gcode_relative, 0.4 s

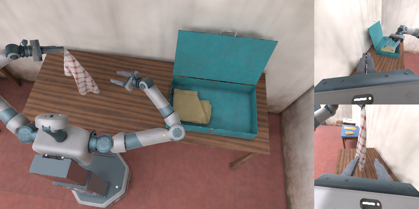R 514 -209 1255, 32 87 -38, 94 -34 0, 61. L 560 112 1423, 47 -81 -34, -87 -50 0, 4. Base. Camera -274 -590 2601, 42 5 -91, 14 -99 1

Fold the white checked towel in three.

T2 G91 G1 X0.0 Y0.0 Z0.0 A0.0 B0.0 C0.0 S6.3
